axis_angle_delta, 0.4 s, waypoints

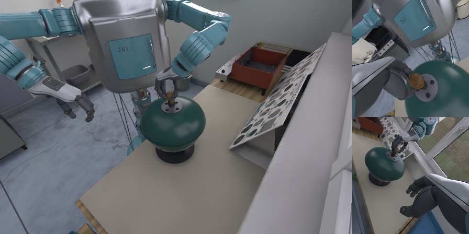R 481 -241 1142, -1 1 -100, 52 85 0, 39, tips 15 20 125, 24 73 125, 6 74 125. L 455 54 1102, 0 -1 -100, 75 66 0, 18, tips 7 -32 122, 24 -70 125, 6 -61 123. Base. Camera 962 -100 1492, -69 24 -68, 37 93 -5

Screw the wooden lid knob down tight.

right position: 0.0 0.1 0.0; rotation: -0.99 0.07 -0.13 0.1; gripper: 3.9; thumb: 0.0 0.1 0.0; index: 0.0 0.0 0.0; middle: 0.0 0.0 0.0
left position: -0.4 0.8 0.1; rotation: 0.29 0.12 0.95 2.4; gripper: 2.2; thumb: 0.0 0.2 0.0; index: 0.0 -0.3 0.0; middle: 0.0 -0.3 0.1
base: 0.0 0.0 0.0
